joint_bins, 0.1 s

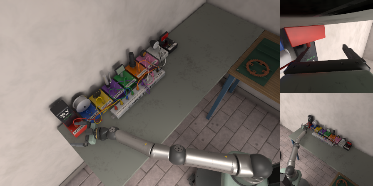R joints -11 85 -62 26 -16 -26 -104, 994 55 76, 97 24 -3, -24 97 -1, 110. Torso joints 400. Camera 476 283 1117, 19 -47 -86, -96 -25 -7

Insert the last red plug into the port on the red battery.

113 117 127 163 125 115 127 255 128
